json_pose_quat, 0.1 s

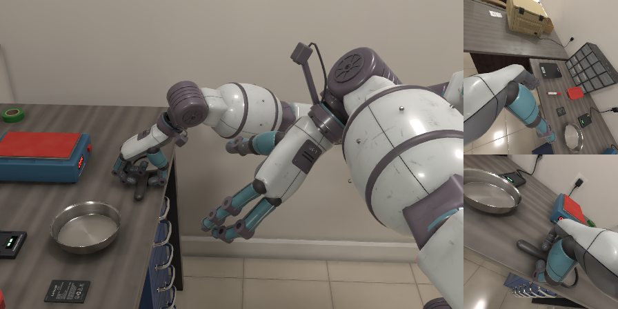R 925 -258 -2, 1 0 -100, 100 -2 1, 15, tips 24 34 133, 26 83 134, 8 54 93. L 696 166 324, 73 -37 -58, -17 -91 37, 119, tips 21 14 152, 30 -130 154, 6 -130 154. Camera 659 834 823, 3 -83 -55, -100 -4 0
{"right": {"position": [0.925, -0.258, -0.002], "rotation": [0.004, 0.714, 0.700, 0.005], "gripper": 0.015, "thumb": [0.024, 0.034, 0.133], "index": [0.026, 0.083, 0.134], "middle": [0.008, 0.054, 0.093]}, "left": {"position": [0.696, 0.166, 0.324], "rotation": [0.210, 0.888, 0.003, 0.409], "gripper": 0.119, "thumb": [0.021, 0.014, 0.152], "index": [0.030, -0.130, 0.154], "middle": [0.006, -0.130, 0.154]}}

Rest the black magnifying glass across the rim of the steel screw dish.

{"right": {"position": [0.924, -0.258, -0.007], "rotation": [0.002, 0.713, 0.701, 0.001], "gripper": 0.012, "thumb": [0.024, 0.036, 0.133], "index": [0.026, 0.079, 0.135]}, "left": {"position": [0.696, 0.166, 0.323]}}
